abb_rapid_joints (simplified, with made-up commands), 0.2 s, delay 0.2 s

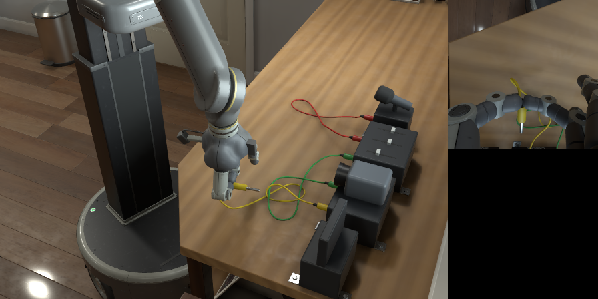R joints 27 55 18 94 -27 46 -139, 598 -106 78, -8 12 -99, -54 83 15, 0, tips 0 -14 157, 30 94 177, 0 9 159, -30 94 177. Torso joints 878. Base. Camera 1282 -641 856, -63 48 -61, 63 77 -4
MoveAbsJ [27.4,55.1,18.0,94.3,-26.6,45.9,-139.0], v10, fine, tool0;
g_MoveTo 0.0;
Set_thumb [0.0,-14.1,156.8];
Set_index [30.3,94.4,176.6];
Set_middle [0.0,9.0,158.8];
Set_ring [-30.3,94.4,176.6];
Set_torso [878.4];
Set_base [0.0,0.0,0.0];

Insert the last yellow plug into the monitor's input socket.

MoveAbsJ [26.0,67.1,16.8,71.5,-26.6,57.7,-140.2], v500, fine, tool0;
Set_thumb [0.0,-8.5,153.9];
Set_index [30.3,95.0,176.2];
Set_middle [0.0,-0.2,153.8];
Set_ring [-30.3,95.0,176.2];
Set_base [-0.1,0.0,0.0];
